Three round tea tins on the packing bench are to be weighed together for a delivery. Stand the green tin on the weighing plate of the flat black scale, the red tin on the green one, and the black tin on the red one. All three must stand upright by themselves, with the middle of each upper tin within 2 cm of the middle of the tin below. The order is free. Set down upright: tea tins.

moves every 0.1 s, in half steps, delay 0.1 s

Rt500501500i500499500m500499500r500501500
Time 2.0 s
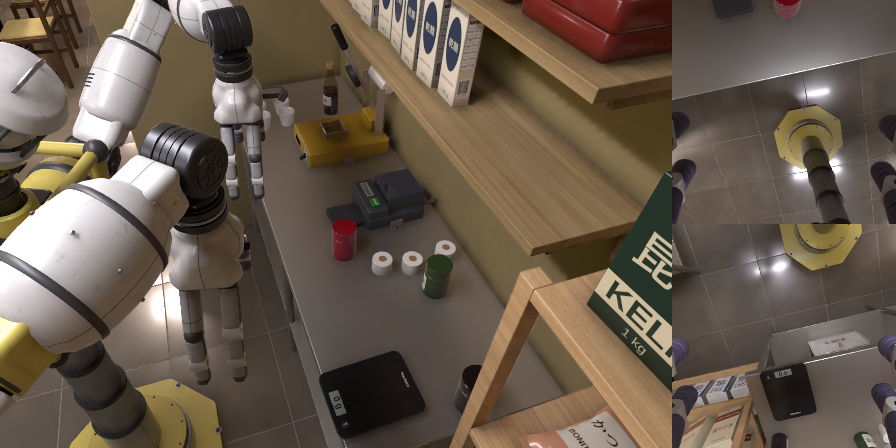C544 R453681379500600500491500600201t529383735i529616735m471616735r471384735e391620281 L447689500500600500509500400202t529617735i529383735m471383735r471617735e388616602

R506504504498498492500t500512500i500488500m500488500r500512500
R514510510494496480500
R522516517491494466500t500510499i500490499m500490499r500510499
R531522521489492454500t500506499i500490499m500490499r500510499e472474501
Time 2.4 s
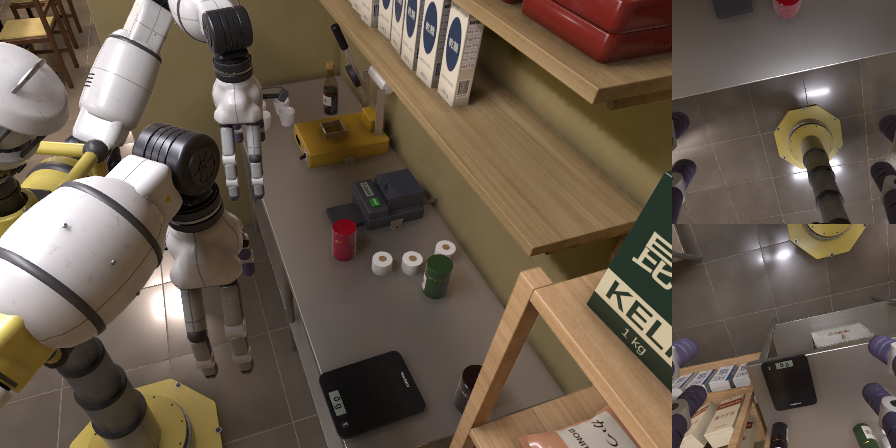C544 R454682380506600498490502599186t529394735i529606735m471606735r471394735e391619281 L447689500500600500509500400202t529617735i529383735m471383735r471617735e388616602

R541528525491486444500t500505500i500489500m500489500r500511500e468478495
R549534531493480440500t500506500i500488500m500488500r500512500e472490483
R557540533502474438500t500508500i500488500m500488500r500512500e481512464
R565542532513470442500t500508500i500488500m500488500r500512500e491538440
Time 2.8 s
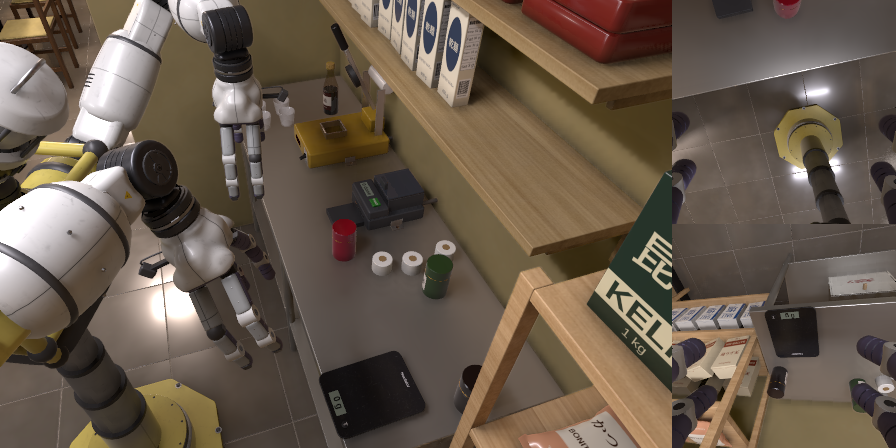C544 R466689386546588493483517597161t529403734i529591735m471590735r471409735e386615281 L447689500500600500509500400202t529617735i529383735m471383735r471617735e388617602

R573548534523466445500t500508500i500488500m500488500r500512500e500570420
R581552538533466451500t500508500i500488500m500488500r500512500e506594406
R579552536539466459500t500509500i500488500m500488500r500512500e508608408
R571544532539470469500t500510500i500488500m500488500r500512500e514618414
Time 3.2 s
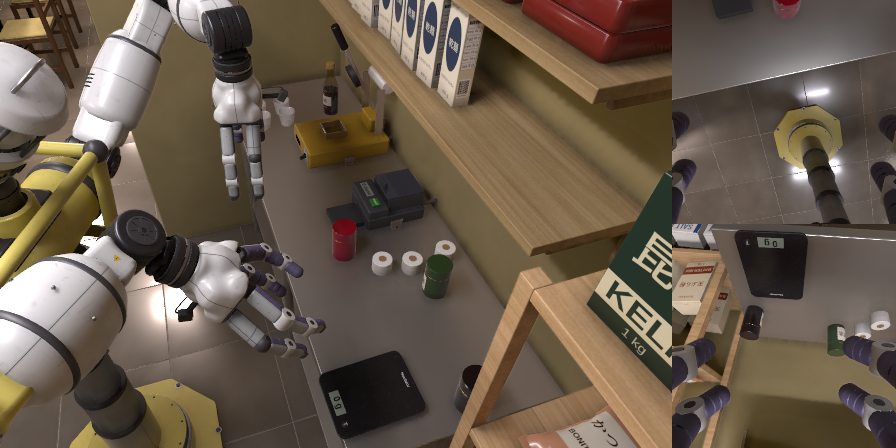C544 R482697393572568514470513594138t529413734i529577734m471577734r471423734e387626269 L447689500500600500509500400202t529617735i529383735m471383735r471617735e388617602

R565542530537472473500t500510500i500488500m500488500r500512500e522632423
R565542528535476477500t500510500i500495500m500495500r500505500e526636433
R563540524534476479500t500510500i500496500m500496500r500505500e527638449
R561536525530478479500t500511500e523622459
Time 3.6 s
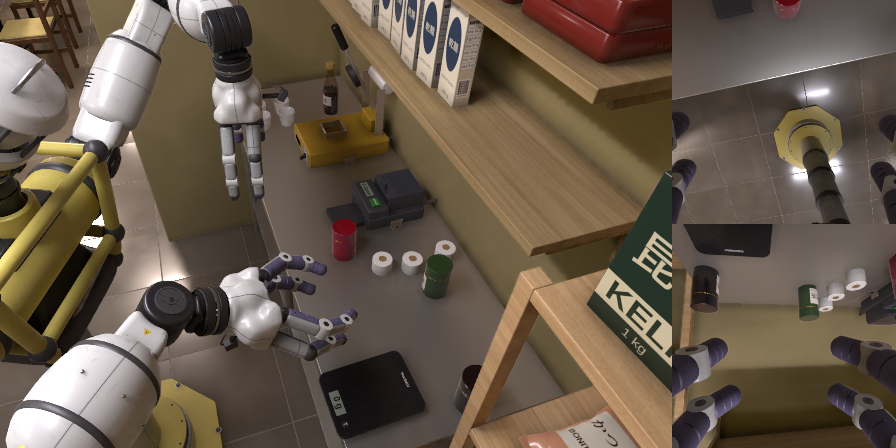C544 R499706402578545545452496588110t529428734i529564734m471564734r471436734e392649256 L447689500500600500509500400202t529617735i529383735m471383735r471617735e387617602

R561538525530478481500t500502500i500494500m500494500r500506500e523610475
R565540526528480483500t500510499i500481498m500481498r500518498e528606485
R567544526526480485500t500504500i500495500m500495500r500505500e532614493
R569544530526480489500i500506501m500506501r500494501e538618505
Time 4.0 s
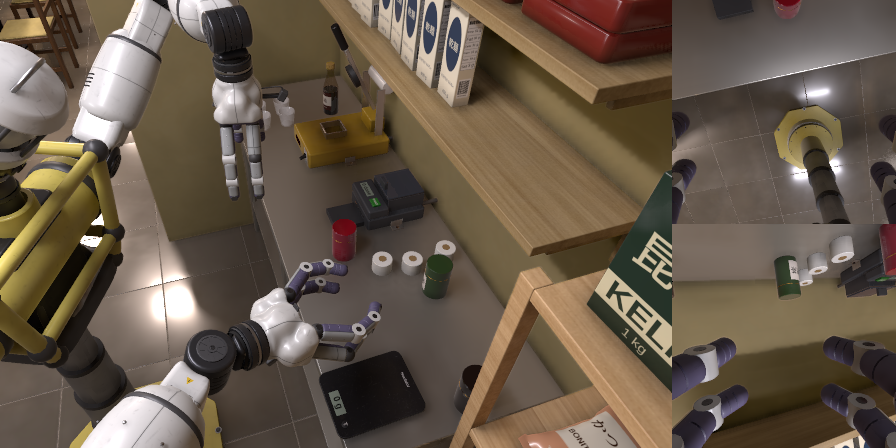C544 R510711408574528561440487579094t529436734i529555734m471556734r471445734e398670252 L447689500500600500509500400202t529617735i529383735m471383735r471617735e388616602

R571544530526480493500e540618515
R575544532522480495500i500506500m500506500e541624521
R575546534520480498500e543630533 Le500502502
R579546534518482500500
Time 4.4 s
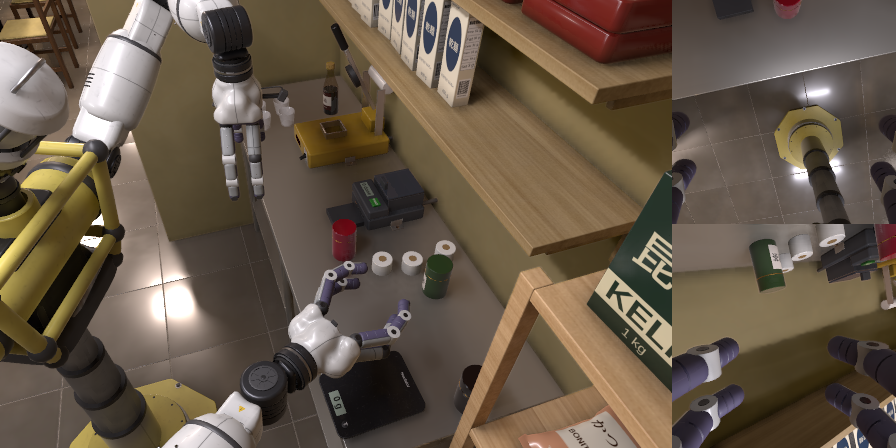C544 R527720417564513576427478565096t529439734i529561735m471561735r471439735e406690255 L447689500500600500509500400202t529617735i529383735m471383735r471617735e388616602

R585550538514482500500
R591558542508480498500
R591560546496478492500
R583560548482476486500
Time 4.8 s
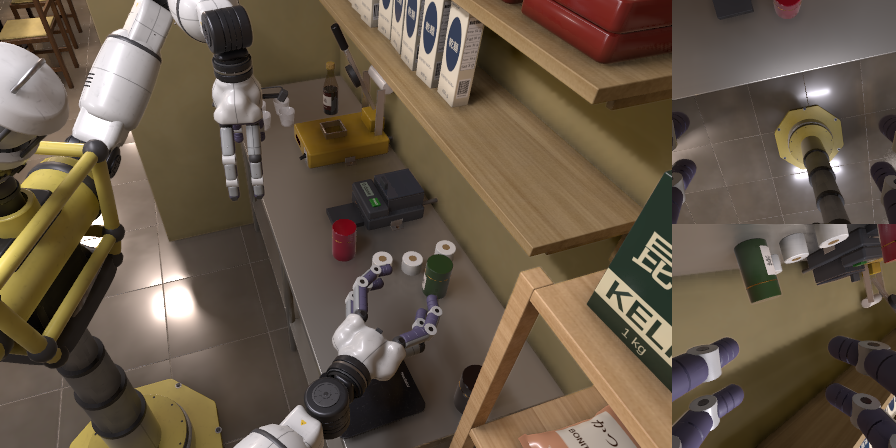C544 R544731426550508586417474550097t529439734i529561734m471561734r471439735e417713268 L447689500500600500509500400202t529617735i529383735m471383735r471617735e388616602

R569552546466478481500
R557548543456482481500
R547546539462490487500
R535550537472496495500
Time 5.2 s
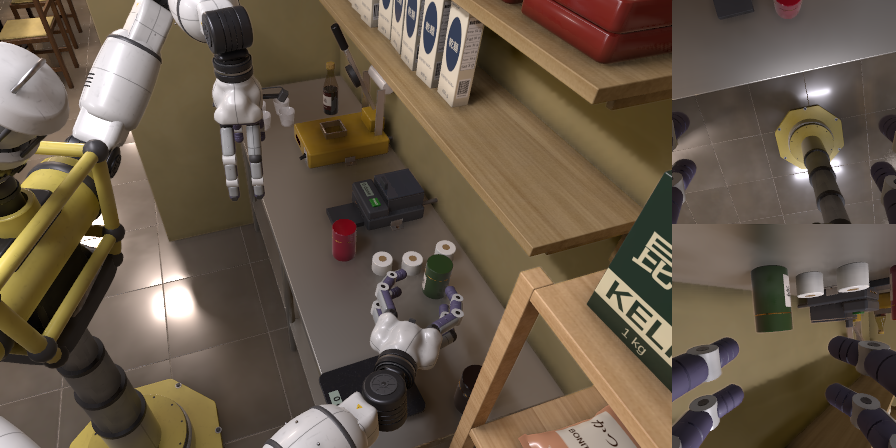C544 R557742435535523591407496537097t529439734i529561734m471561734r471439735e430712289 L447689500500600501509501400202t529617735i529383735m471383735r471617735e388616601

R525550533
R515538526
R506522514
R502508504
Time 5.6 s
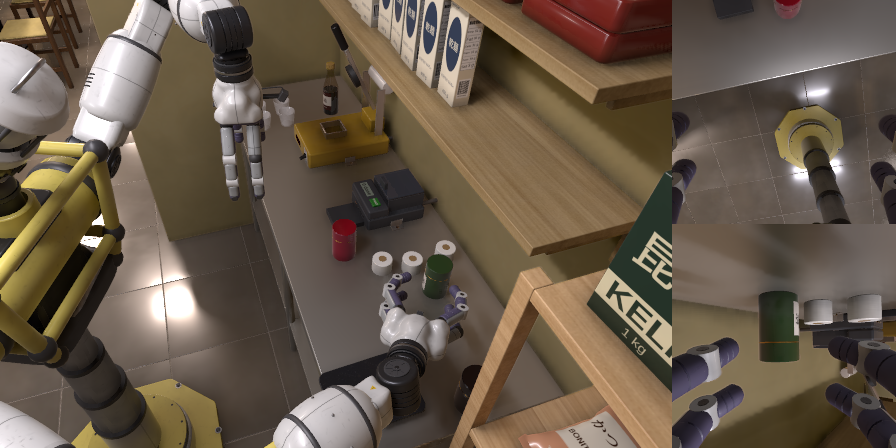C544 R561752442534530589406500535097t529439734i529561734m471561734r471439735e435710301 L447689500500600500509500400202t529617735i529383735m471383735r471617735e388616601

hold
hold
R513512522
R527524547
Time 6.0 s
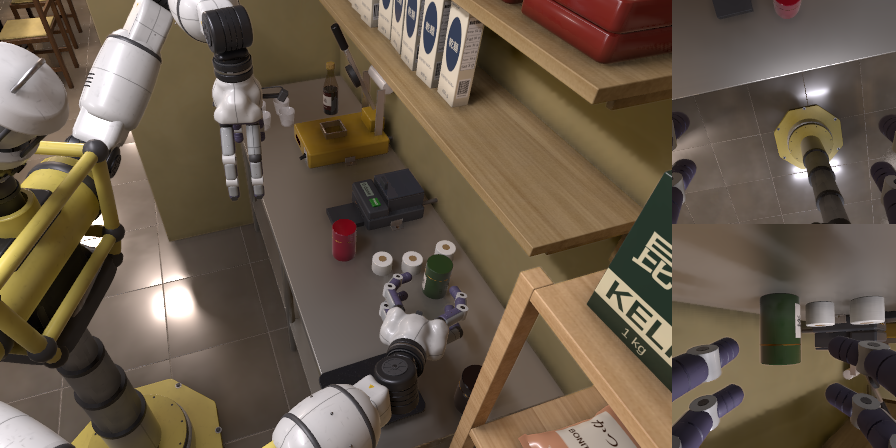C544 R561752442535531589407500537097t529439734i529561734m471561734r471439735e435710301 L447689500500600500509500400202t529617735i529383735m471383735r471617735e388616602

R538534575498500500500
R542536587
R534530581
R528524567
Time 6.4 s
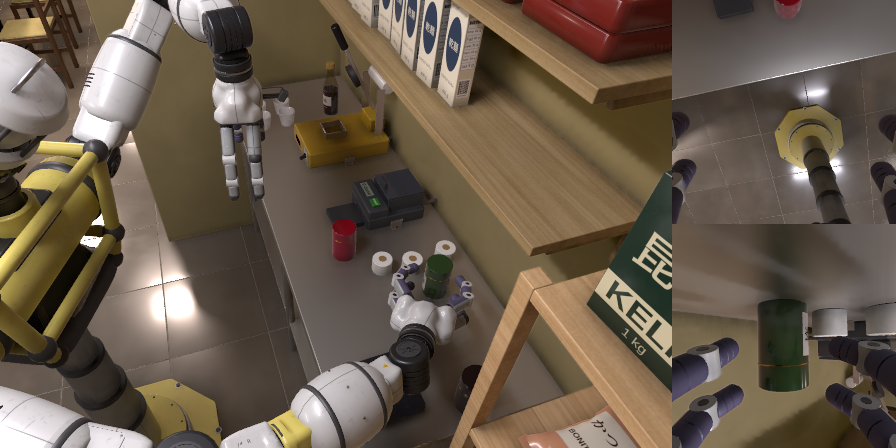C544 R569759457533531589406500535097t529439734i529561734m471561734r471439735e440715320 L447689500500600500509500400202t529617735i529383735m471383735r471617735e388616601

R521516550500506498500
R515514538
R508508518
hold
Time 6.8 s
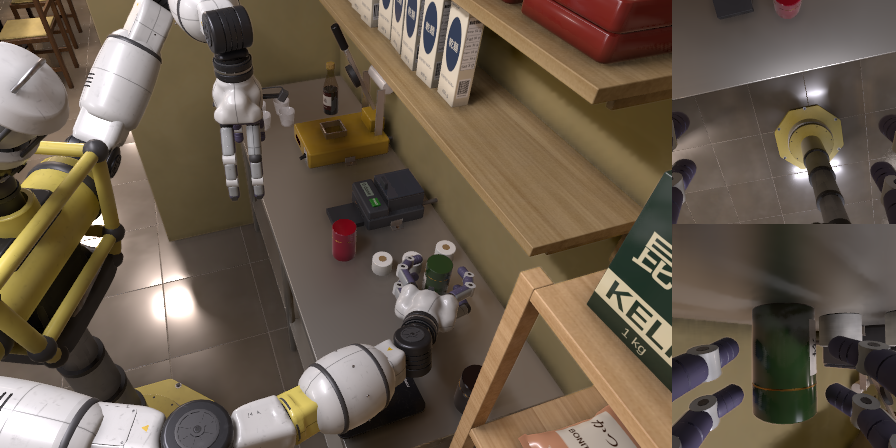C544 R573762467534531589407500536097t529439734i529561734m471561734r471439735e442719335 L447689500500600500509500400202t529617735i529383735m471383735r471617735e388616601

hold
R500498500
R500500502
hold
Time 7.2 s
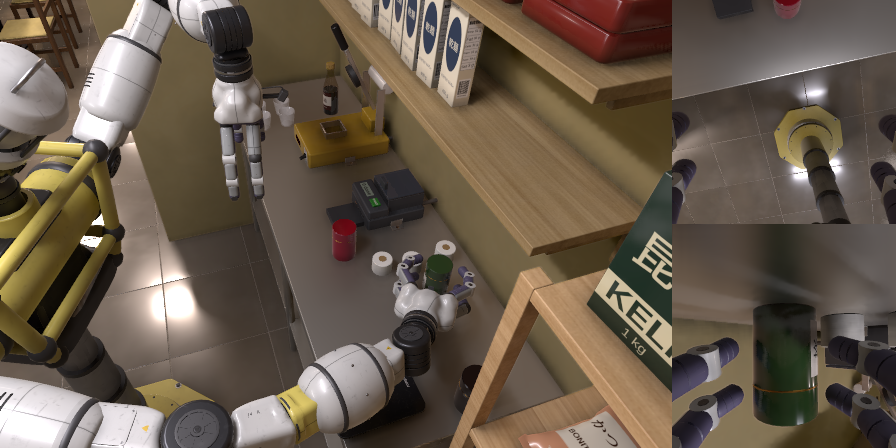C544 R573762467535531588407500537097t529439734i529561734m471561734r471439735e442719335 L447689500500600500509500400202t529617735i529383735m471383735r471617735e388616602

Rt500512500i500488500m500488500r500512499
hold
R500500500t500512500i500488500m500488500r500512500
Rt500512500i500488500m500488500r500511500
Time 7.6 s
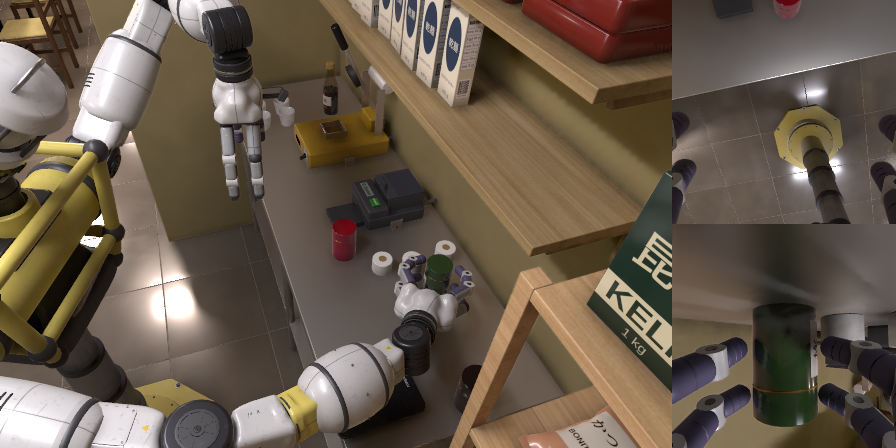C544 R573762467535531588407500537076t529450734i529551735m471551735r471449734e442719335 L447689500500600500509500400202t529617735i529383735m471383735r471617735e388616602

Rt500501500i500499500m500499500r500501500
Rt500506498i500489497m500489497r500510497
Rt500518495i500473492m500473492r500525493
Rt500529491i500459486m500460486r500539487
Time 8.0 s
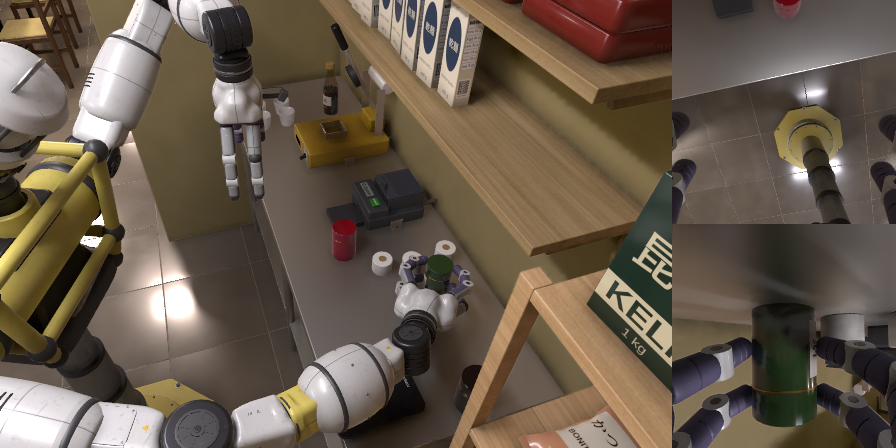C544 R573762467535531588407500537065t529455734i529546734m471545734r471455734e442719335 L447689500500600500509500400202t529617735i529383735m471383735r471617735e388616602

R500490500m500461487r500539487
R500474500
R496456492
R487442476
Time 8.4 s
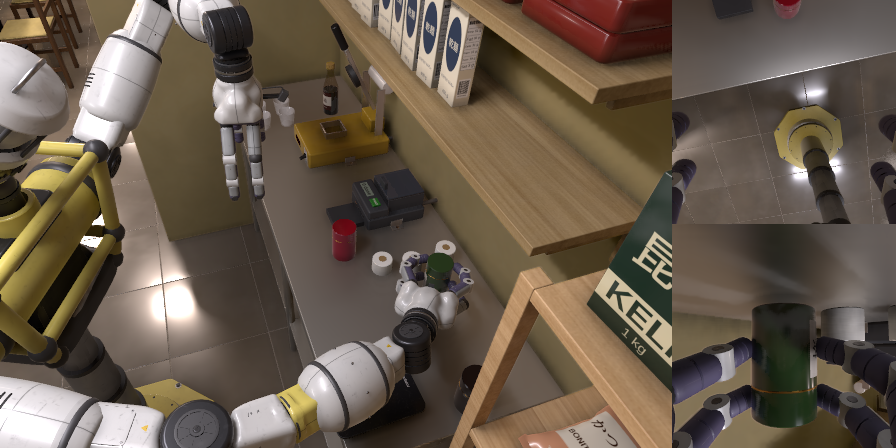C544 R573759467536531588407500537063t530456734i529545734m471544733r471456733e442717335 L447689500500600500509500400202t529617735i529383735m471383735r471617735e388616602

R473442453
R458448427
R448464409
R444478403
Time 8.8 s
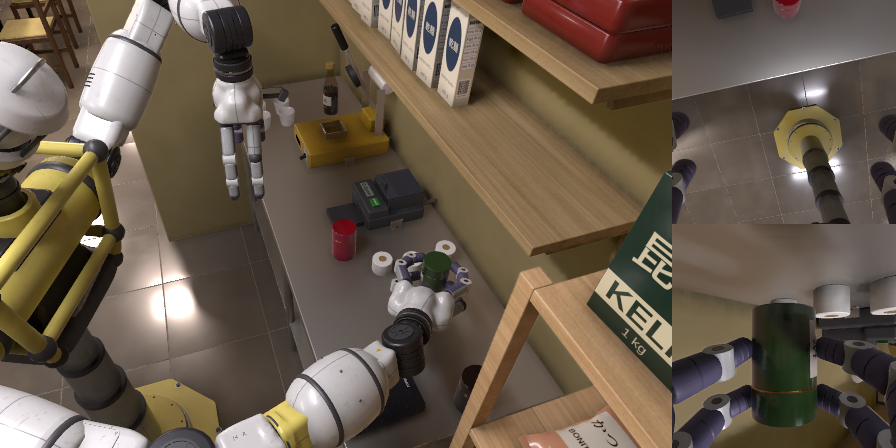C544 R567748455537531587408501539063t530456734i529545734m471544733r471456733e440708318 L447689500500600500509500400202t529617735i529383735m471383735r471617735e388617602

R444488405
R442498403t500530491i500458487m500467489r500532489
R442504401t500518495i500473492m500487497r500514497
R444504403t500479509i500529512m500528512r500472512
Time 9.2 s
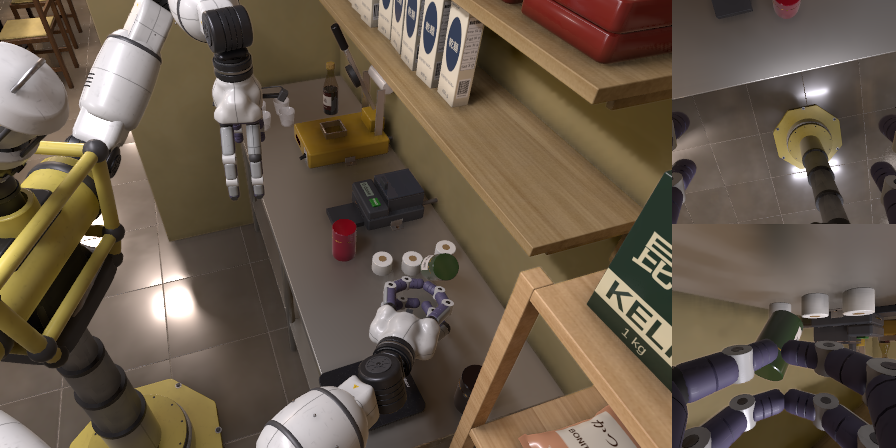C544 R555746435538531587408501539000t530484725i529507722m471510724r471489723e432704292 L447689500500600499509499400202t529617735i529383735m471383735r471617735e388617602

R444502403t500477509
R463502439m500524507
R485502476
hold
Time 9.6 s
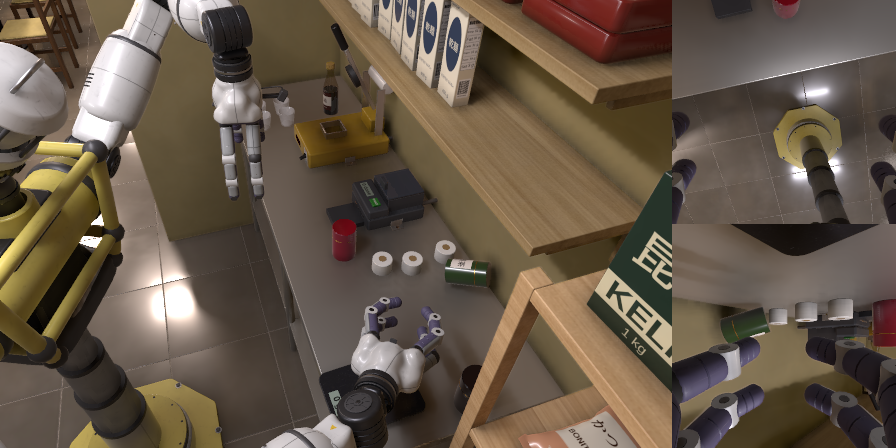C544 R545746419537531588408501539050t530462735i529537734m471537735r471463735e422704274 L447688500500600500509500400202t529617735i529383735m471383735r471617735e388617602

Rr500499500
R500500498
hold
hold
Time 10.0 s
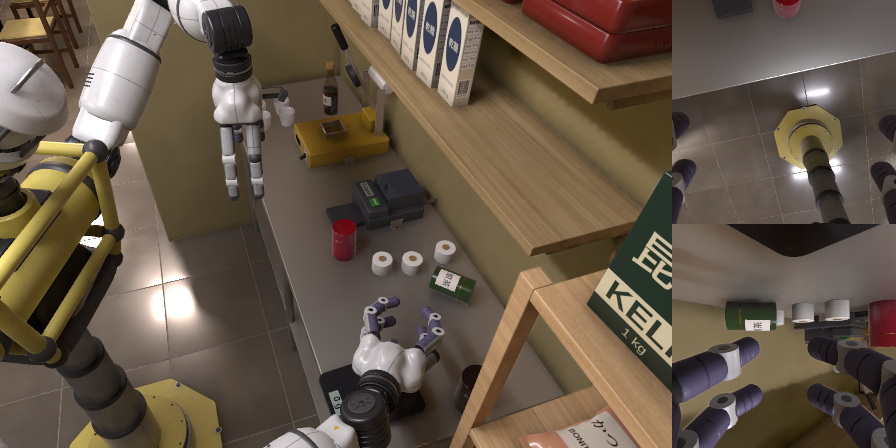C544 R545746420536531588407500537051t530461735i529539735m471539735r471461735e422705275 L447689500500600500509500400202t529617735i529383735m471383735r471617735e388616602

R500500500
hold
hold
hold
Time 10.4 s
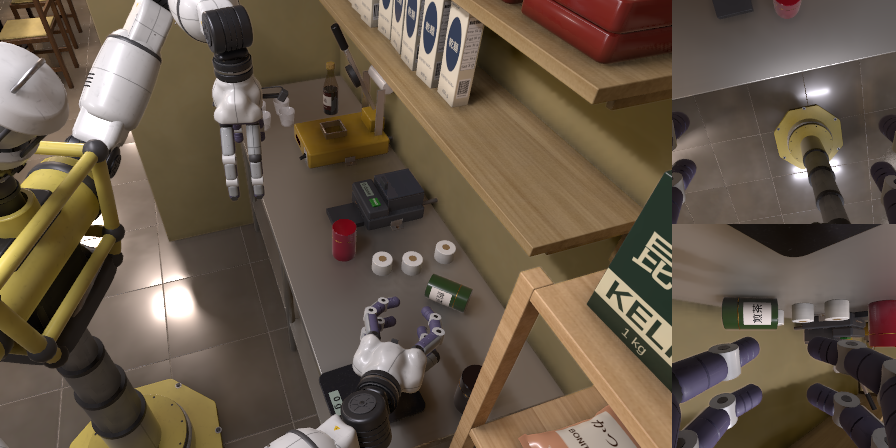C544 R545746420535531588407500537051t530461735i529539735m471539735r471461735e422705275 L447689500500600500509500400202t529617735i529383735m471383735r471617735e388616602

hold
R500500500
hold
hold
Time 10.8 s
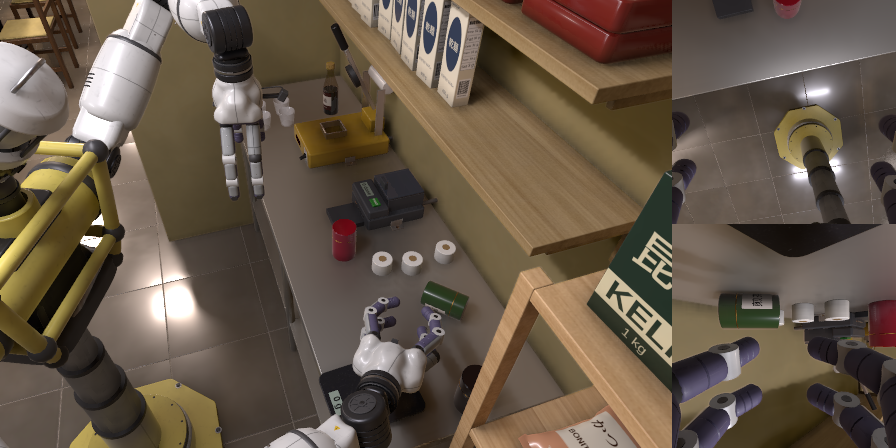C544 R545746420535531588407500537051t530461735i529539735m471539735r471461735e422705275 L447689500500600500509500400202t529617735i529383735m471383735r471617735e388616602

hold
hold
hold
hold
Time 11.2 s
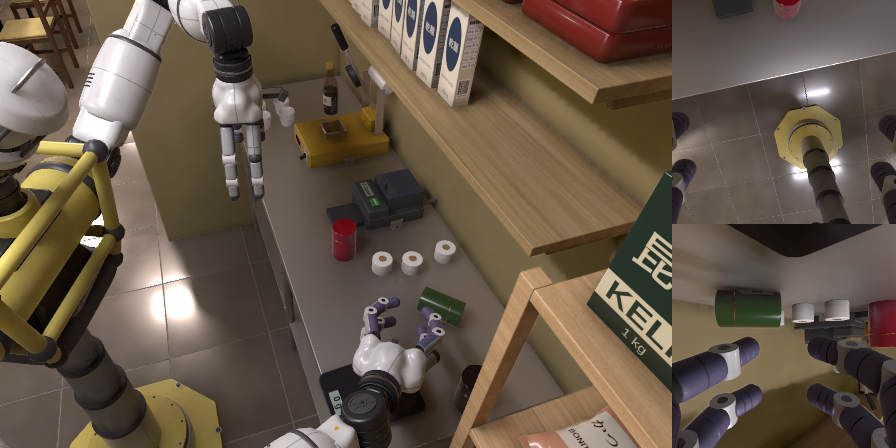C544 R545746420535531588407500537051t530461735i529539735m471539735r471461735e422705275 L447689500500600500509500400202t529617735i529383735m471383735r471617735e388616602

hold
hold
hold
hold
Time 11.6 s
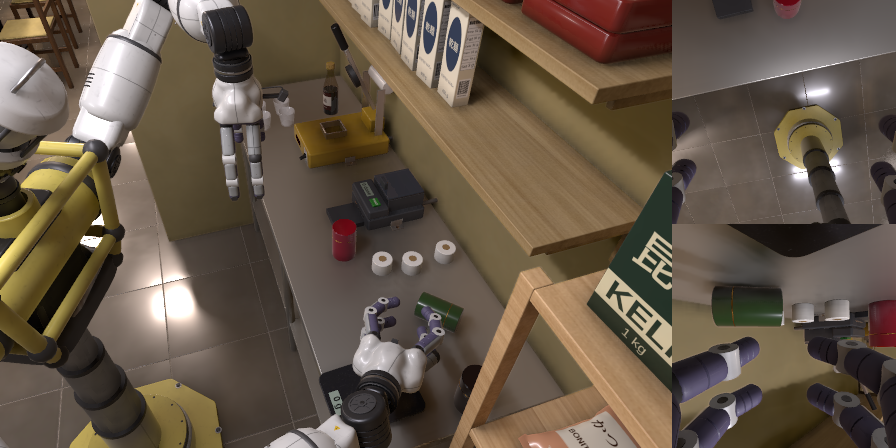C544 R545746420535531588407500537051t530461735i529539735m471539735r471461735e422705275 L447689500500600500509500400202t529617735i529383735m471383735r471617735e388616602

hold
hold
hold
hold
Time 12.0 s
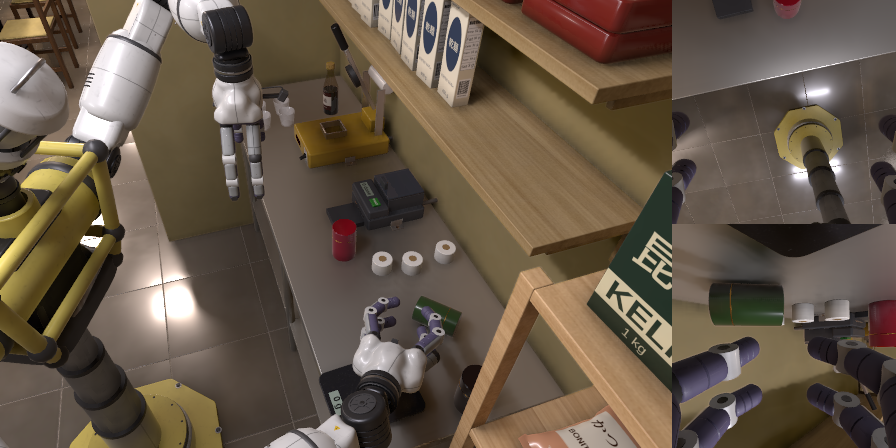C544 R545746420535531588407500537051t530461735i529539735m471539735r471461735e422705275 L447689500500600500509500400202t529617735i529383735m471383735r471617735e388616602

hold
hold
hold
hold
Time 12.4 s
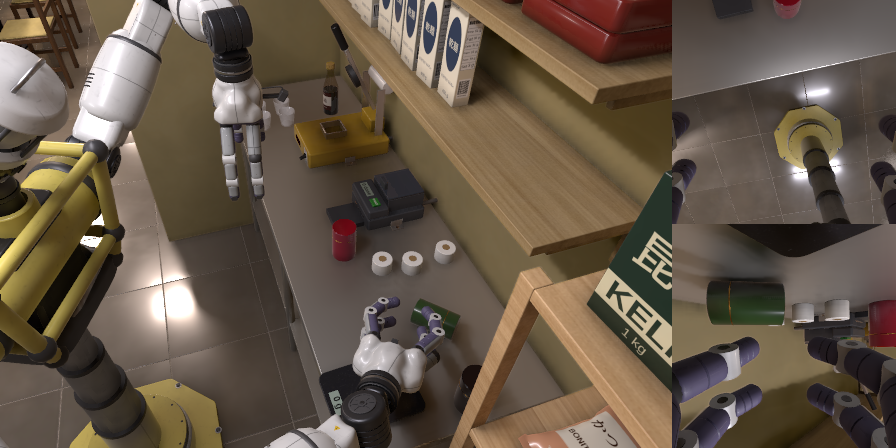C544 R545746420535531588407500537051t530461735i529539735m471539735r471461735e422705275 L447689500500600500509500400202t529617735i529383735m471383735r471617735e388616602

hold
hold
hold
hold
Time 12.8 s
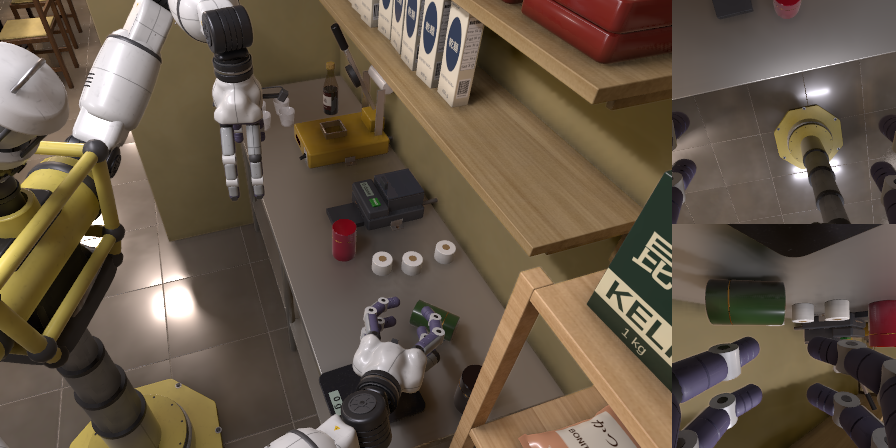C544 R545746420535531588407500537051t530461735i529539735m471539735r471461735e422705275 L447689500500600500509500400202t529617735i529383735m471383735r471617735e388616602

hold
R508500504492494492500t500498500i500502500m500502500r500498500
R516498508484486484500t500486500i500514500m500514500r500486500
R520496512473480477500t500483500i500517500m500516500r500483500
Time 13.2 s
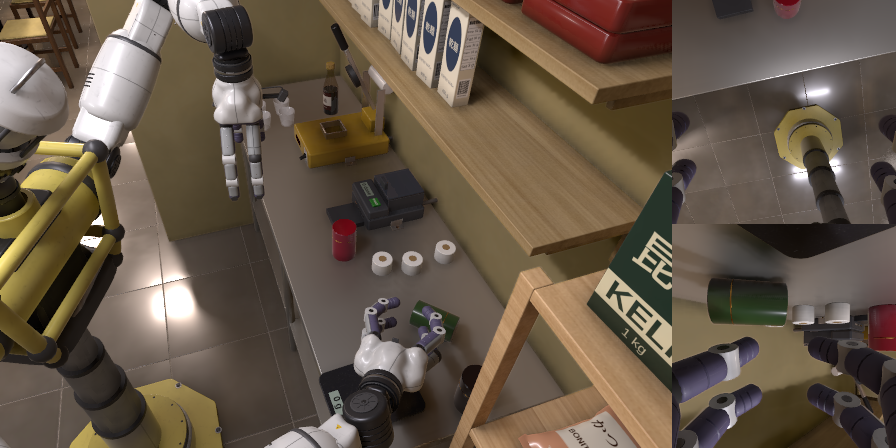C544 R546746420534533588406506534055t530460735i529540735m471540735r471460735e423704275 L447689500500600500509500400202t529617735i529383735m471383735r471617735e388616602

R522496511467478471500
R524492513463474467500
R524496513459472465500t500499500m500502500
R526494515455472465500
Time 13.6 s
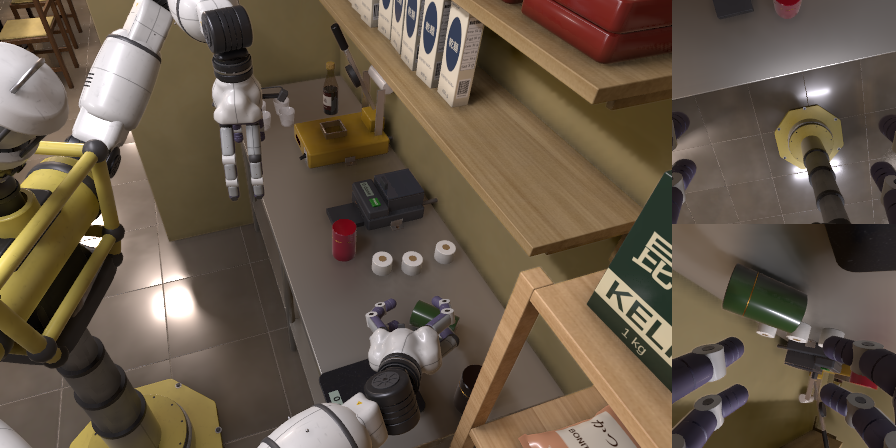C544 R551746422526546585406532512085t530444735i529555735m471555735r471444735e429698286 L447689500500600500509500400202t529617735i529383735m471383735r471617735e388616601

R524494517453472467500
R524492517453472469500
R522494515451474471500 L500500500
R522494515451474471500
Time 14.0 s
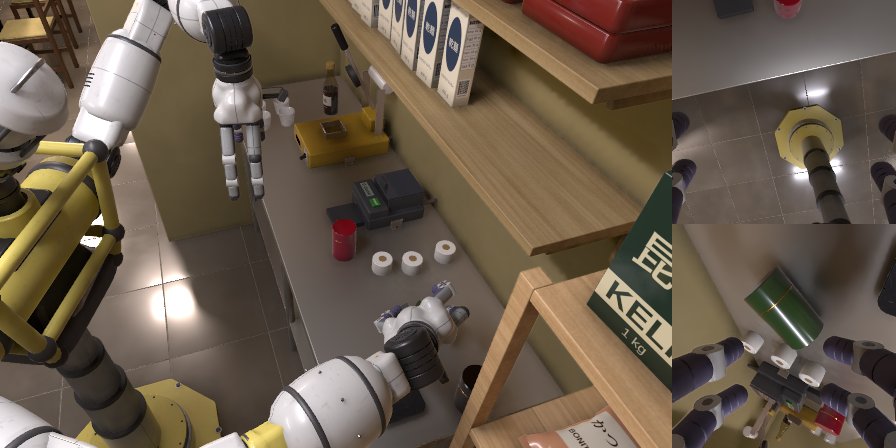C544 R555746425522563574416551482086t530444735i529556735m471555735r471444735e435687302 L447689500500600501509501400202t529617735i529383735m471383735r471617735e388616601

R522492517447472473500
R522494519445474475500
R522496519445474477500
R518498518449478479500
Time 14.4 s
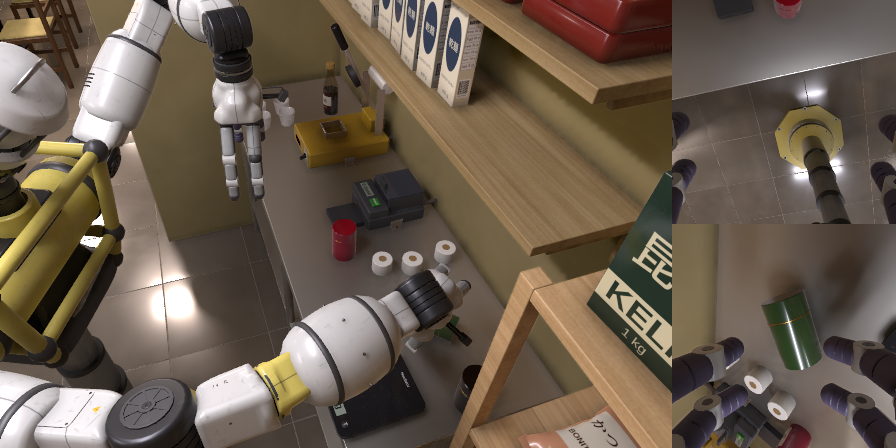C544 R560746427523583551436552443086t530444735i529556735m471555735r471444735e439676322 L447689500500600501509501400202t529617735i529383735m471383735r471617735e388616601

R516496516454482483500
R512496514462486487500
R510498510470490491500
R506500506482496492500
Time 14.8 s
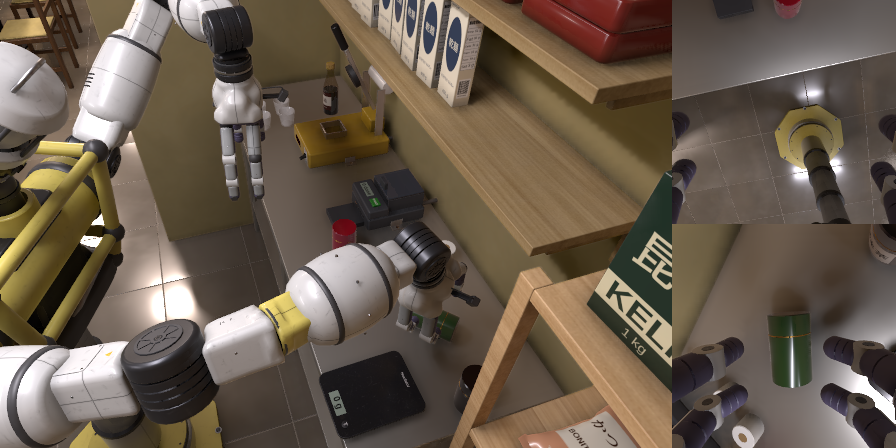C544 R563746429526592528451538421086t530444735i529556735m471555735r471444735e440670344 L447689500500600500509500400202t529617735i529383735m471383735r471617735e388616601

R504500502492500496500
R500500500
hold
hold
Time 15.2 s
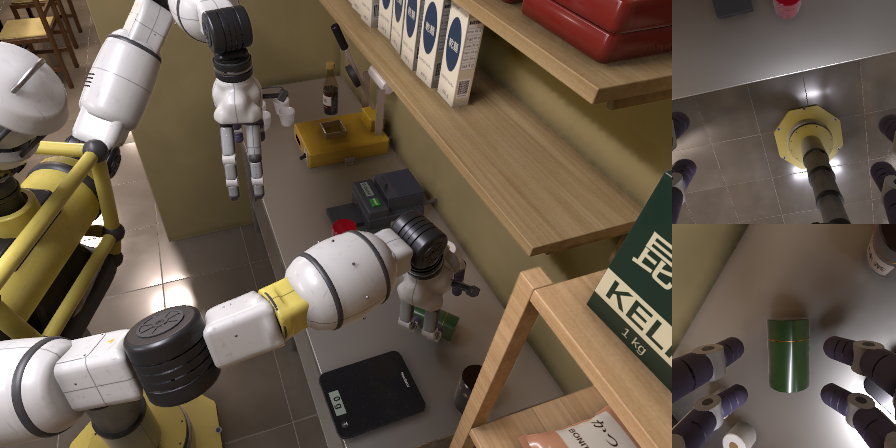C544 R564745429527593523452534419086t530444735i529556735m471555735r471444735e439669350 L447689500500600500509500400202t529617735i529383735m471383735r471617735e388616602

hold
R504524502
R510552504e504522510
R516576510
R520580514
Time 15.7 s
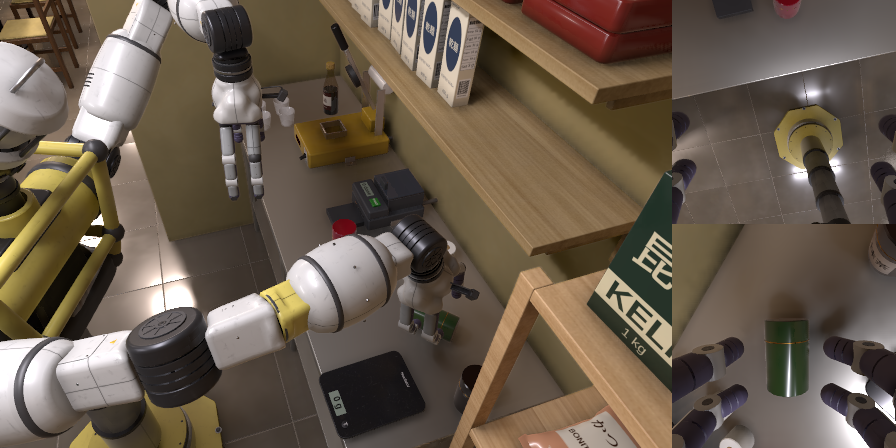C544 R565750429527593523452534419086t530444735i529556735m471555735r471444735e440671351 L447689500500600500509500400202t529617735i529383735m471383735r471617735e388616602

R518574516
R516558514
R512540512
R508526508
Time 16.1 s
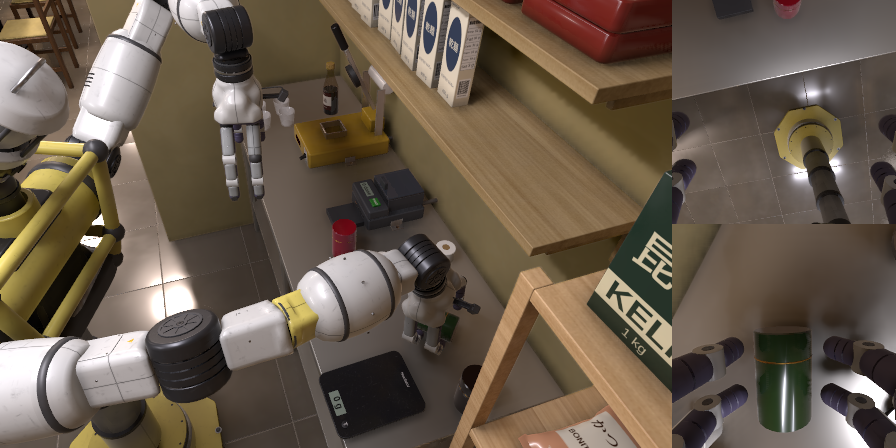C544 R568765432527593524452534419086t530444735i529556735m471555735r471444735e441682358 L447689500500600500509500400202t529617735i529383735m471383735r471617735e388616602

R506512504
R502506502
hold
hold
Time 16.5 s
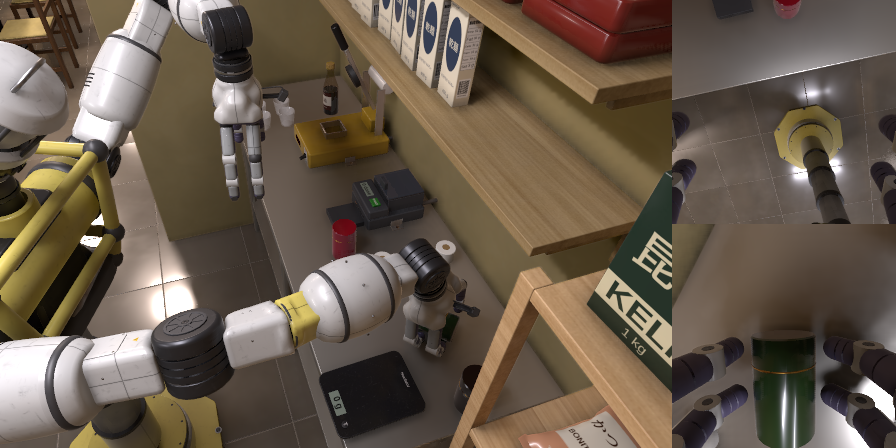C544 R570769433527593523452534419086t530444735i529556735m471555735r471444735e441685361 L447689500500600500509500400202t529617735i529383735m471383735r471617735e388616602

Rt500506500i500494500m500494500r500506500
Rt500512500i500488500m500488500r500512500
Rt500512500i500488500m500488500r500513500
Rt500511500i500488500m500489500r500512500
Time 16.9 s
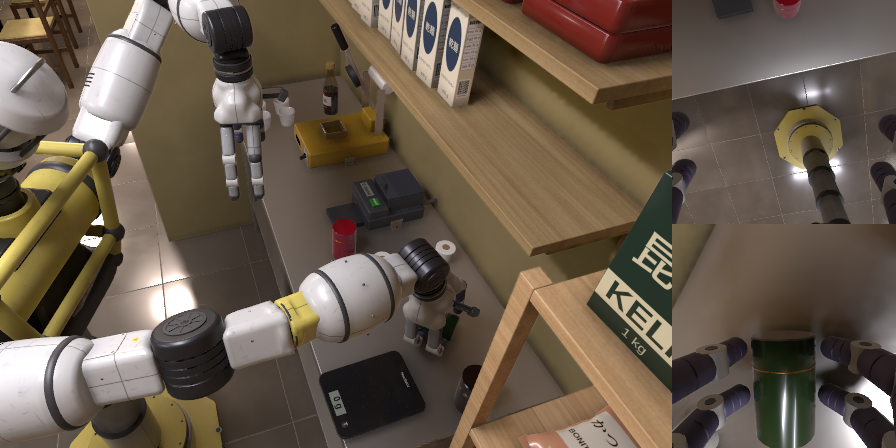C544 R570769433528593523452534419074t530450735i529550735m471550735r471450735e441685361 L447689500500600500509500400202t529617735i529383735m471383735r471617735e388616602

Rt500507498i500491498m500490498r500510498
Rt500517494i500475492m500474492r500525492
Rt500527490i500460485m500458485r500540485
Rt500528490i500460485r500540485
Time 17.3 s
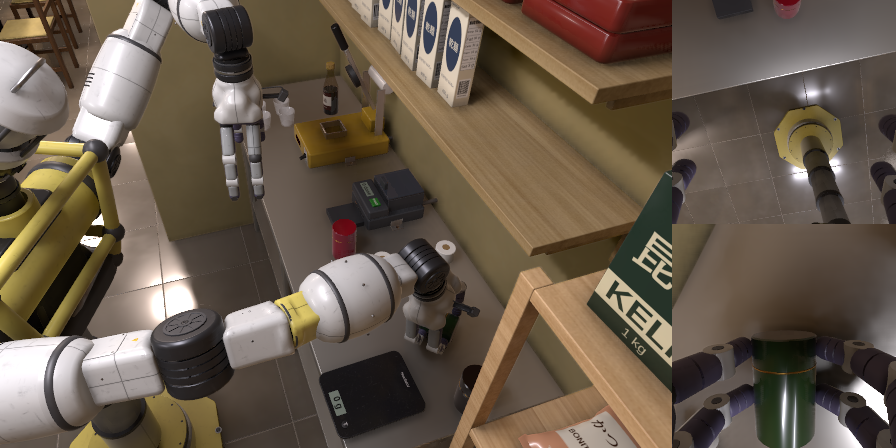C544 R570769433528593523452534419064t530455734i529545734m471546735r471455735e441685360 L447689500500600500509500400202t529617735i529383735m471383735r471617735e388616602

R500496500i500460486r500540486
R500480500t500527491
R500462500
R498442500500498498500
R498430500498494494500
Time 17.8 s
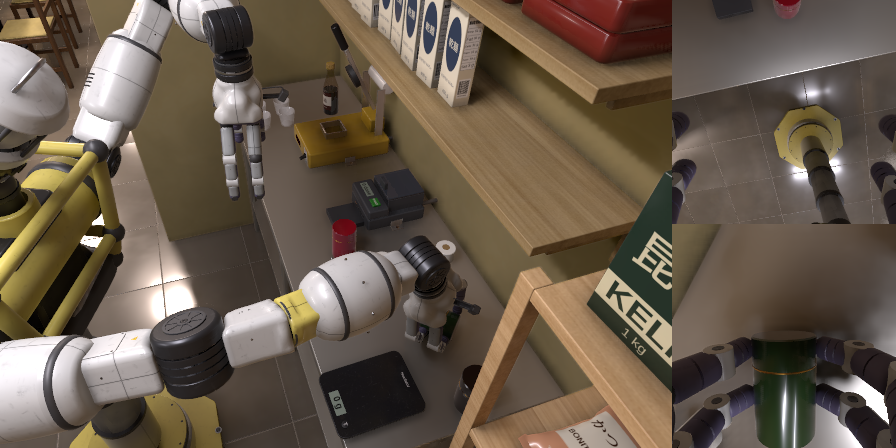C544 R570766433528593523452534419063t530456734i529545734m471546734r471456734e441683361 L447689500500600500509500400202t529617735i529383735m471383735r471617735e388616602

R498438500490484486500
R496460500481472478500
R494478500477464475500
R494480496475464477500
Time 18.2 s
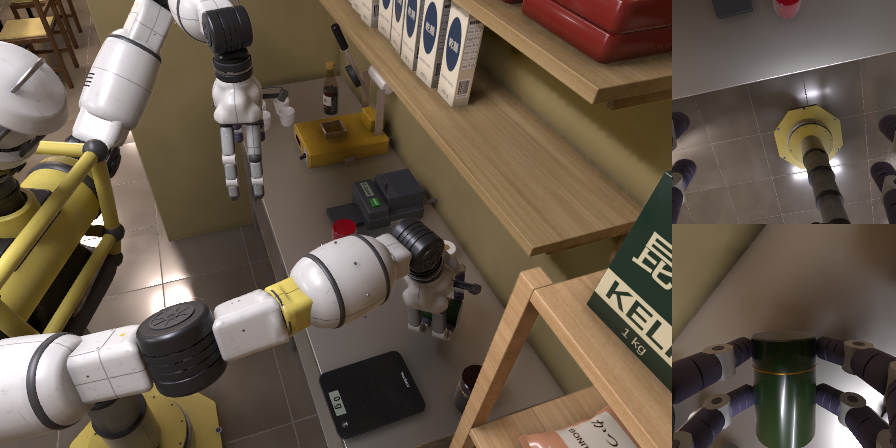C544 R570754433535592520466532412063t530456734i529545734m471546734r471456734e440673355 L447689500500600500509500400202t529617735i529383735m471383735r471617735e388616602

R490480494475464479500
R488480494475462479500
R488482490477460479500e485450462
R488484488477462479500e485456460
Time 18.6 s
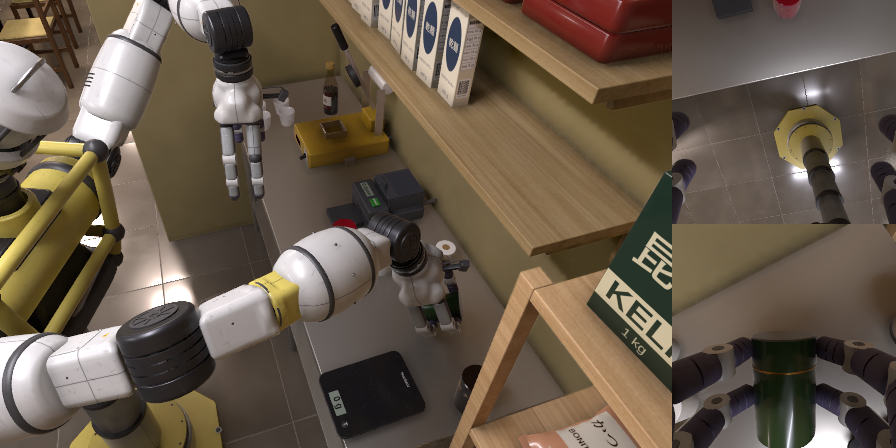C544 R568750432547587514496517402063t530456734i529545734m471545734r471456734e438663348 L447689500500600500509500400202t529617735i529383735m471383735r471617735e388616602

R484484486478462481500e485460458
R484486486478460481500
R484486484480460480500
R484488482480460480500
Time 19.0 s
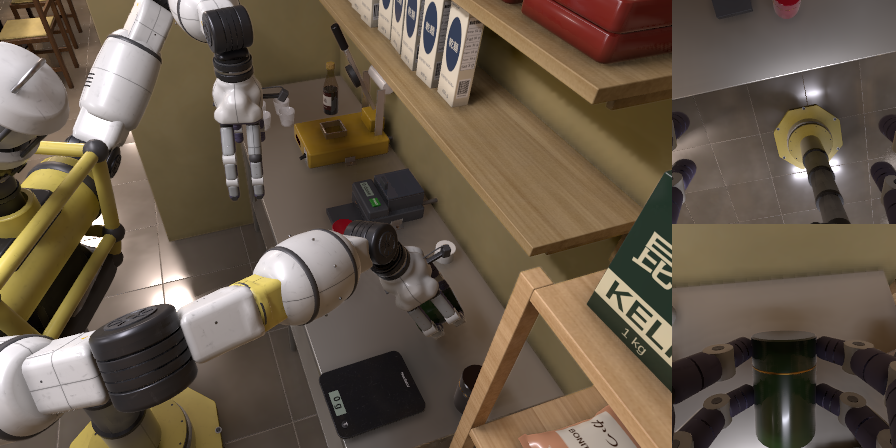C544 R566747430557581514527497404063t530456734i529545734m471545734r471456734e434653340 L447689500500600500509500400202t529617735i529383735m471383735r471617735e388616602

R484488482480460480500
R482488482480460482500
R481486478482458480500
R481488476484460480500e480482438
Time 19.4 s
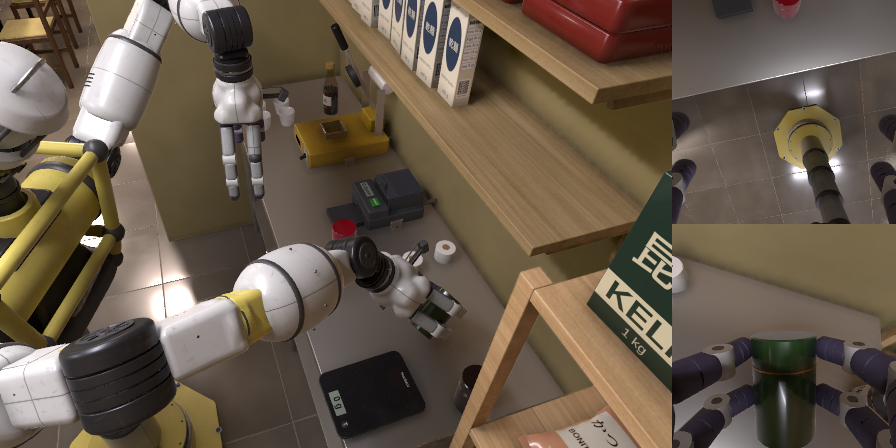C544 R563745427564575519549479415063t530456734i529545734m471545734r471456734e430647329 L447689500500600500509500400202t529617735i529383735m471383735r471617735e388616602

R477490471487458478500e478486425
R473488469496456480500e477510395
R467492457512460484500e477540363
R463496449526464487500e470560347
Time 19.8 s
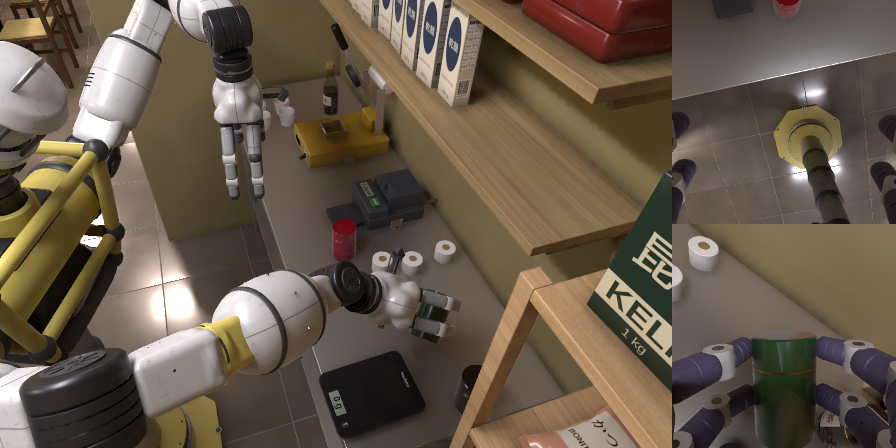C544 R559742423569566530567460437063t530456734i529545734m471545734r471456734e426644313 L447689500500600500509500400202t529617735i529383735m471383735r471617735e388616602

R461502449540472493500e466574351
R461510451550480499500e467582369
R461518453554486501500e467588385
R463520455554490503500e470588407
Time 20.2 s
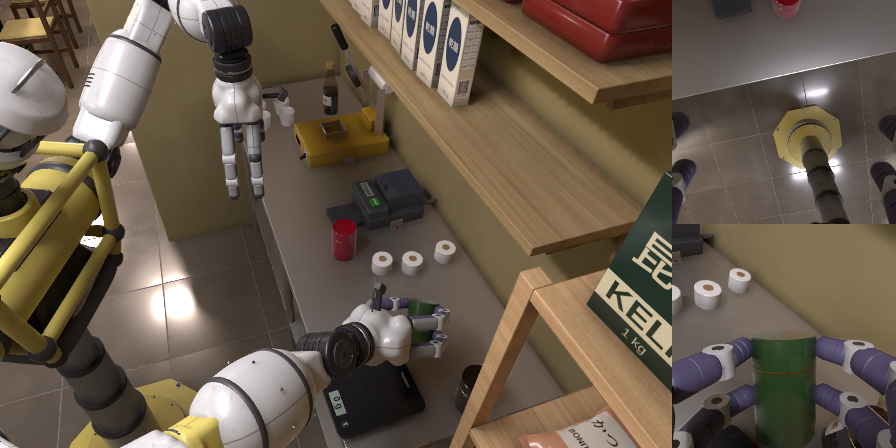C544 R550740413563549561577467446063t530456734i529545734m471545734r471456734e419659283 L447689500500600499509499400202t529617735i529383735m471383735r471617735e387617602

R463520461554492503500e472598421
R469516465554494499500e474610431
R471514465552498495500e475620441
R473514465550498491500e477624453
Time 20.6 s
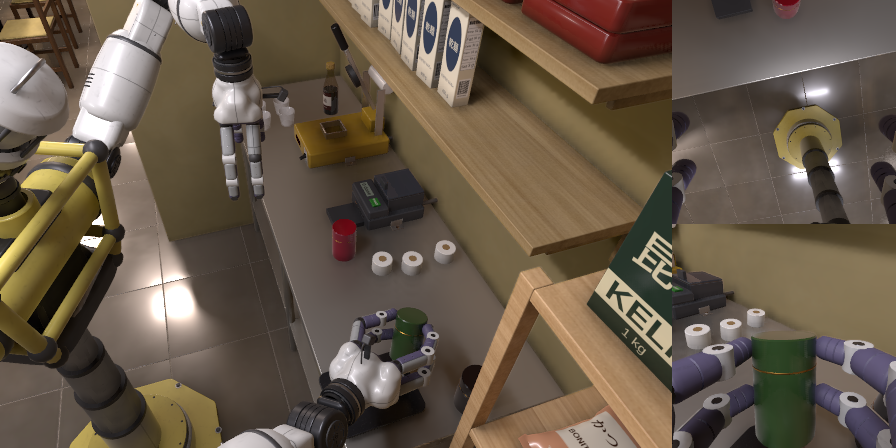C544 R542742406559523578581488442063t530456734i529545734m471545734r471456734e413680265 L447689500500600500509500400202t529617735i529383735m471383735r471617735e387617602

R471510465542498483500e477614463
R467510461536500479500e475600471
R459520453526500487500
R451526445516500498500
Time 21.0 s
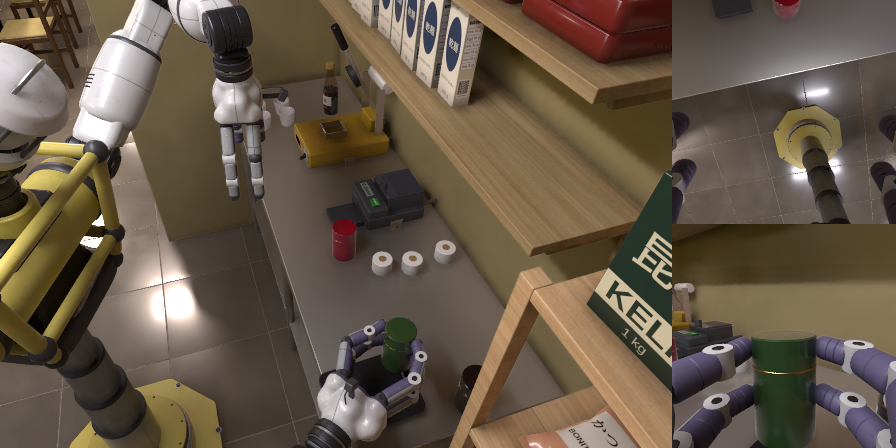C544 R536743400559497581581497441063t530456734i529545734m471545734r471456734e407702256 L447689500500600500509500400202t529617735i529383735m471383735r471617735e387617602

R459540453
R475552475502500502500
R492552490
R500538498e508510508
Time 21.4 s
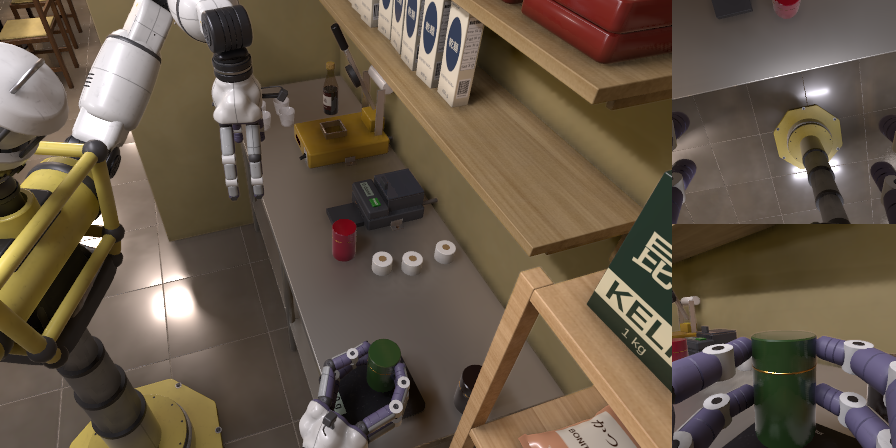C544 R527751389559488580580500440063t530456734i529545734m471545734r471456734e400709249 L447689500500600500509500400202t529617735i529383735m471383735r471617735e388616602

R502520498e508502508
Rt500526492m500458485e504498504
hold
hold
